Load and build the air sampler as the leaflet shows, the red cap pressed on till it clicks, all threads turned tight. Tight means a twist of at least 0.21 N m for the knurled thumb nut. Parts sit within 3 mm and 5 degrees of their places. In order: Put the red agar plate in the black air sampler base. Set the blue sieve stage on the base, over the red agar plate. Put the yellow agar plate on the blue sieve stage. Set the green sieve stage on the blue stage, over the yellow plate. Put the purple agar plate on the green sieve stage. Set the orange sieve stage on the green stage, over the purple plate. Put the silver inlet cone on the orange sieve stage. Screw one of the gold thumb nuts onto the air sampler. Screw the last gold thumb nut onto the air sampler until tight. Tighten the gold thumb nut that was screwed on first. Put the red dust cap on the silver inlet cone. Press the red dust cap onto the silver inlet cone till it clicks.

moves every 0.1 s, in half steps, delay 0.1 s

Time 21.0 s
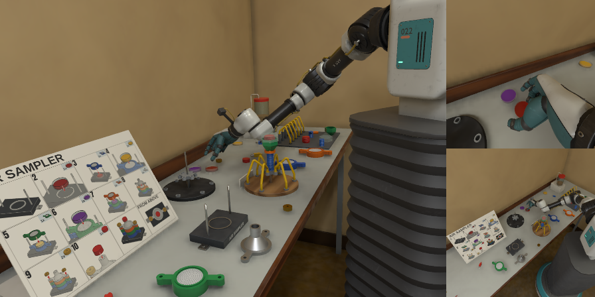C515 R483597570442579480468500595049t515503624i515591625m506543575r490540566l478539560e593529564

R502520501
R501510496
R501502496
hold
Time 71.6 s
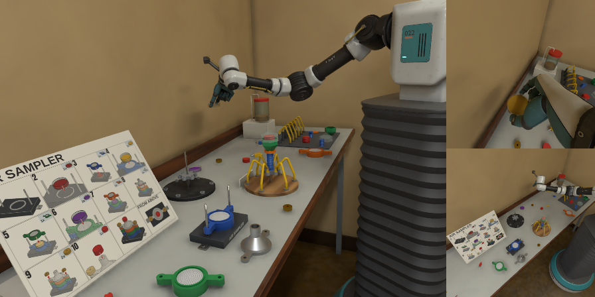C515 R490549612451585519536500593033t515513624i515577625m507544563r490543556l478542551e580535592

hold
hold
B501502499
B505507497
B510513495
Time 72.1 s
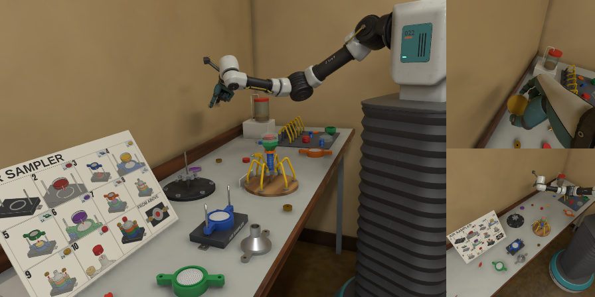C515 R491550612451585519536500593033t515513624i515577625m507544563r490543556l478542551e580535592

R503494492 B514518494
B518523493
B521528491
B525532489
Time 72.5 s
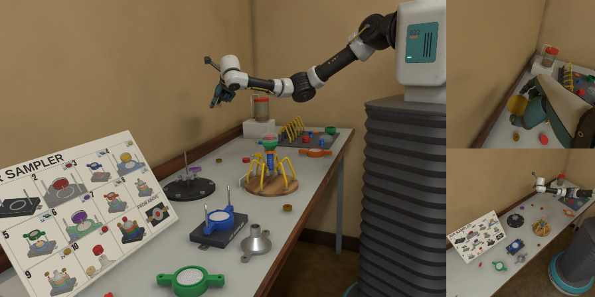C515 R492549604451585520538500593033t515513624i515577625m507544563r490543556l478542551e581535584

Rt502515499m500501500 B528536487
B531540486
B534544485
B537547484
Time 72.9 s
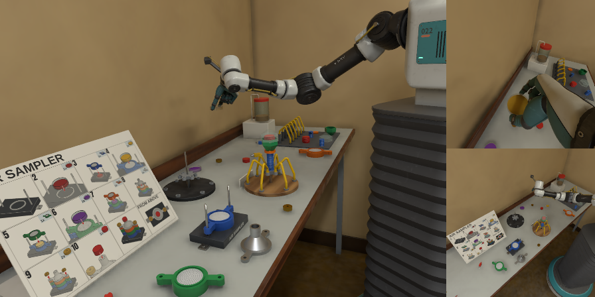C515 R493549591452585522542500591033t516513624i515577625m507545563r490543556l478542551e582535568

B539550483
B541552482
B543555481
B544556481
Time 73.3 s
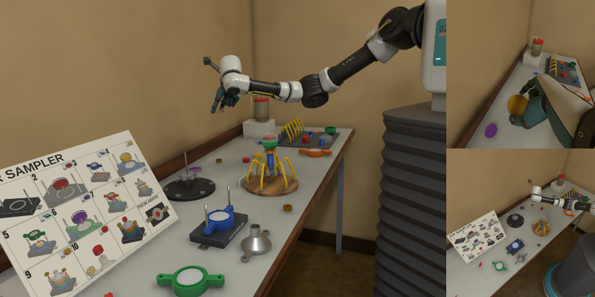C515 R494549572453585525546500589033t516513625i515577625m507545563r490543556l478542551e581535545

B545557481
B545557480
B545557480
B545557480
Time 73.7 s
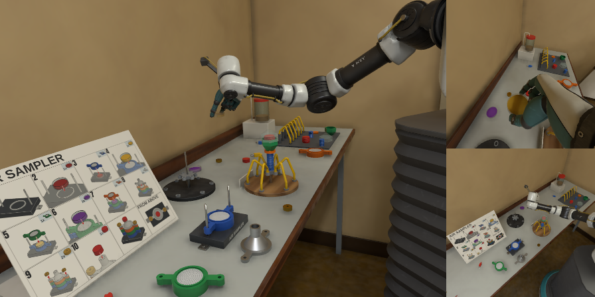C515 R494549550455585527552500586033t516513625i515577625m507545563r490543556l478542551e579535519

Rt500515498i502484497 B544557481
B543555481
B542553482
B540550483
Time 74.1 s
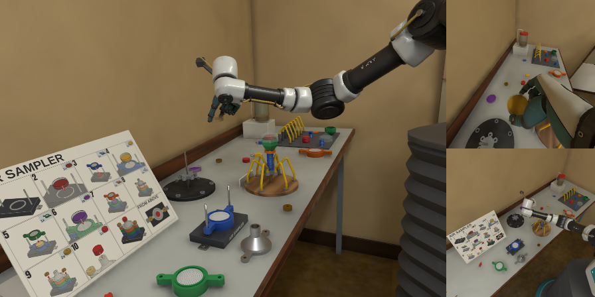C515 R493549529456585530557500582033t516512625i515577625m507545563r490543556l478542551e576535492

B537548483
B535546484
B532542486
B530539487
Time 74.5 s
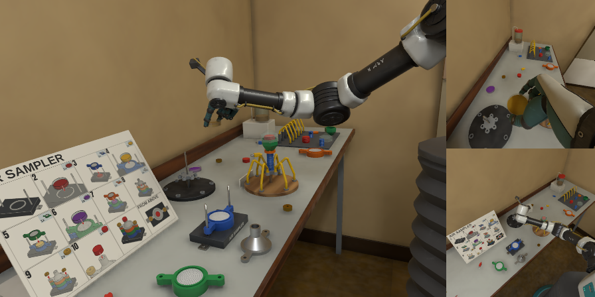C515 R491549512458585532561500580033t516512624i515577625m507545563r490543556l478542551e572535470

B527534488
B523530489
B519524491
B515520493
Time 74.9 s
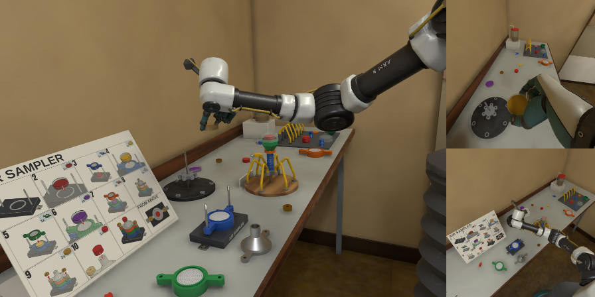C515 R489549499459585534563500577033t516512624i515577625m507545563r490543556l478542551e569535454

B512515495
B508510497
B504505499
hold
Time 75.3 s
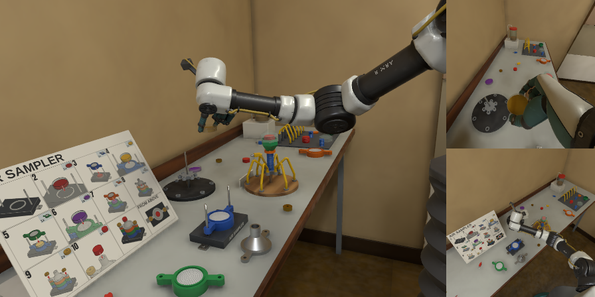C515 R488549494460585534564500577033t516512624i515577625m507545563r490543556l478542551e567535447

hold
hold
hold
hold
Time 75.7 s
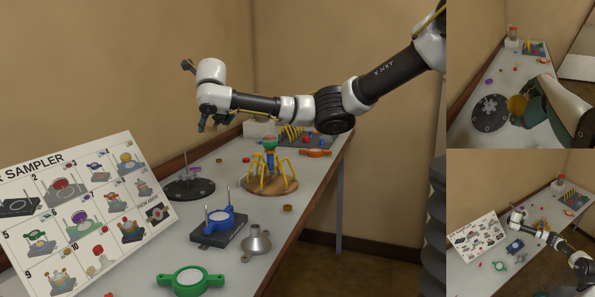C515 R488550495460585534564500577033t516512624i515577625m507545563r490543556l478542551e566535447

R503502486500498500500
R507512473500494500500
R513528450500488500500
R518538430500484500500
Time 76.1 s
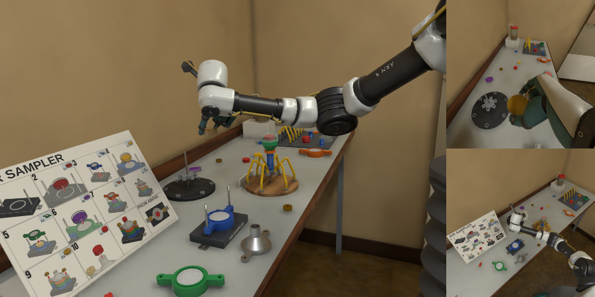C515 R488551491459585533562500578033t516512624i515577625m507545563r490543556l478542551e568536447

R520550412500480500500
R521554402500478500500
R521558397500478500500
R521558397500478500500
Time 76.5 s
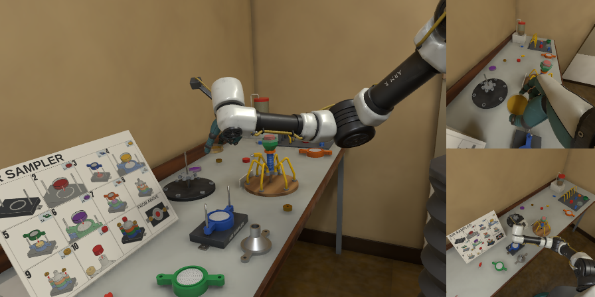C515 R492562474455585527551500586033t516512624i515577625m507545563r490543556l478542551e576544445

R521560397500478500500
R519560401500478500500
R512560415500480500500
R504562434500484500500
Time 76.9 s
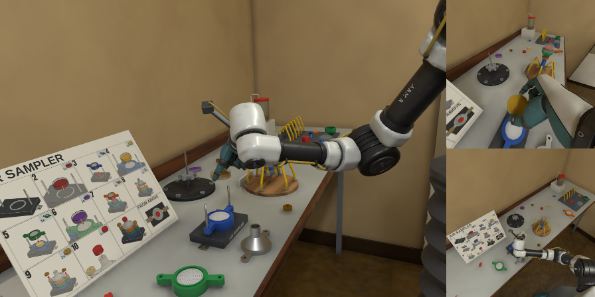C515 R495574454451585520538499593033t516512624i515577625m507545563r490543556l478542551e584557432

R494564462499490502500
R486564487
R483552500500498500500
R487538502
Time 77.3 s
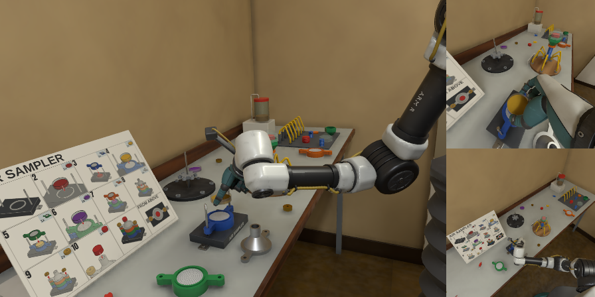C515 R494587447450585517532500595033t516512624i515576625m507545563r490543556l478542551e588564421

R491522501
R496510501
hold
R501498498
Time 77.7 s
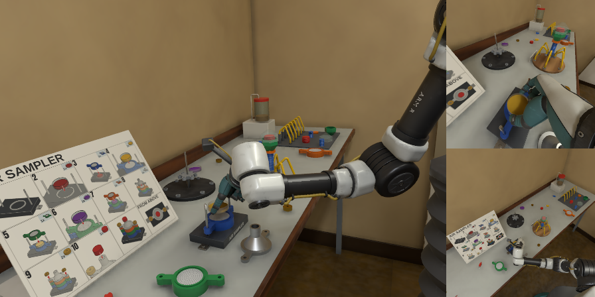C515 R492592448450585517532500595033t516512624i515576625m507545563r490543556l478542551e587565419

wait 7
R499496497
hold
hold
R501498496
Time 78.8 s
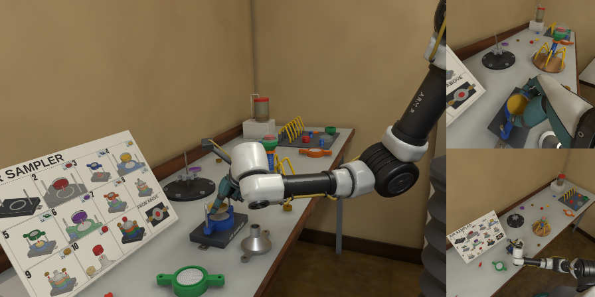C515 R492592448450585517532500595033t516512624i515576625m507545563r490543556l478542551e587565419

hold
hold
R502504501
R504512501
R504518501
